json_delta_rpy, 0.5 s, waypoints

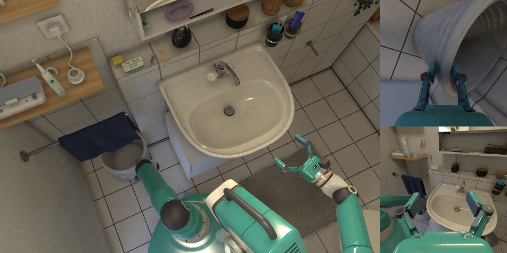R 385 -83 1153, 41 91 -7, 91 -41 6, 96. L 313 566 287, 14 54 -83, 20 81 56, 33. Camera -1 115 2135, 33 12 -94, 35 -94 0

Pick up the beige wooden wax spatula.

{"right": {"position": {"x": -0.7, "y": -0.6, "z": 0.2}, "rotation": {"roll": 0.0, "pitch": -0.1, "yaw": 0.0}}, "left": {"position": {"x": -0.1, "y": 0.2, "z": -0.2}, "rotation": {"roll": -0.5, "pitch": -0.2, "yaw": -0.5}, "grip": 0.63}}
